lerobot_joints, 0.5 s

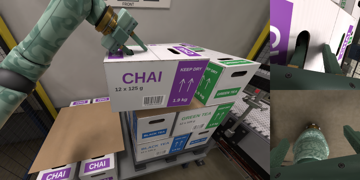R joints 77 147 -46 139 -83 95 -167, 274 -449 589, 0 0 -100, -65 -76 0, 110. L joints 118 39 -51 97 119 -99 -61, 655 121 749, 49 -57 -66, 26 -63 73, 33. Torso joints 73. Base. Head 17 33. Camera 293 26 837, 80 25 -55, 29 -96 0
{"right_j1.pos": 76.9, "right_j2.pos": 146.6, "right_j3.pos": -46.1, "right_j4.pos": 138.7, "right_j5.pos": -83.1, "right_j6.pos": 95.0, "right_j7.pos": -167.1, "right_grip.pos": 100, "left_j1.pos": 118.1, "left_j2.pos": 38.7, "left_j3.pos": -51.1, "left_j4.pos": 97.3, "left_j5.pos": 119.3, "left_j6.pos": -98.9, "left_j7.pos": -61.4, "left_grip.pos": 30, "t1.pos": 73.4, "forward.pos": 0.0, "left.pos": 0.0, "turn_left.pos": 0.0, "pan.pos": 17.1, "tilt.pos": 33.2}

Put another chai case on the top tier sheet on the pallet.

{"right_j1.pos": 77.1, "right_j2.pos": 146.7, "right_j3.pos": -46.4, "right_j4.pos": 138.9, "right_j5.pos": -83.2, "right_j6.pos": 94.8, "right_j7.pos": -167.2, "right_grip.pos": 100, "left_j1.pos": 119.5, "left_j2.pos": 28.7, "left_j3.pos": -56.0, "left_j4.pos": 91.7, "left_j5.pos": 107.9, "left_j6.pos": -94.2, "left_j7.pos": -54.1, "left_grip.pos": 26, "t1.pos": 74.9, "forward.pos": -0.1, "left.pos": -0.1, "turn_left.pos": 0.0, "pan.pos": 17.0, "tilt.pos": 33.1}
